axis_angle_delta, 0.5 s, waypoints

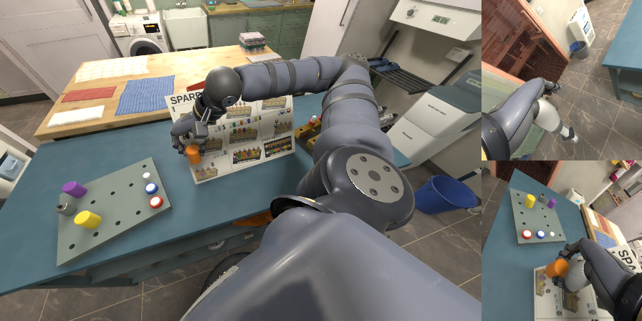R 419 -174 169, 0 1 -100, 82 57 0, 30, tips 15 23 124, 25 68 125, 8 68 125, -10 42 56, -22 42 51. L 297 558 239, 0 0 -100, -88 -48 0, 96, tips 15 12 123, 21 -106 124, 4 -106 125, -12 -107 122, -28 -104 102. Base. Head -45 52. Camera 103 -53 525, 43 -43 -79, -71 -70 0

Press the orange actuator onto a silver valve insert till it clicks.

right position: -7.3 -18.5 1.7; rotation: -0.81 0.58 -0.05 0.5; gripper: 1.5; thumb: 0.5 4.1 -1.7; index: -0.4 -2.2 -0.8; middle: -0.2 -2.1 -0.9; ring: 0.0 0.0 0.0; little: 0.0 0.0 0.0
left position: 0.0 0.0 0.0
base: 0.0 0.0 0.0
